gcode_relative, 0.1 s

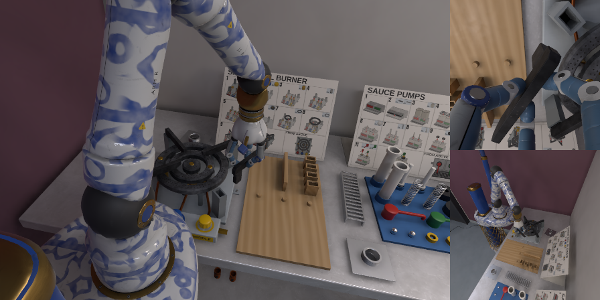R 387 -183 184, 3 -4 -100, 55 84 -2, 22, tips 0 -7 146, 20 14 146, -20 15 146. Base. Camera -219 -205 701, 77 11 -62, 18 -98 6

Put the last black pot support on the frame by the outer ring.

G91 G1 X-5.2 Y9.6 Z-0.6 A-0.3 B0.4 C11.5 S19.7
